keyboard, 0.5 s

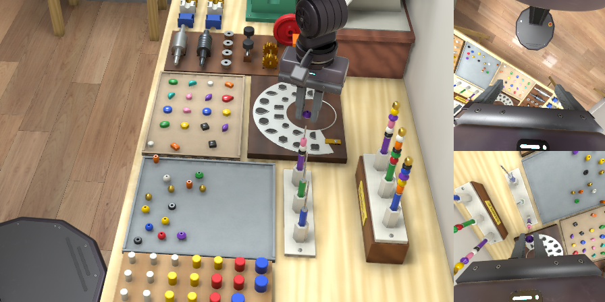R 161 731 869, 0 100 0, -95 0 32, 16. L -278 509 1105, 0 100 0, -42 0 91, 110. Base. Camera 922, 1 69 72, 100 -2 0

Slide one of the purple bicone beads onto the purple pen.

R> f20 s3 x4
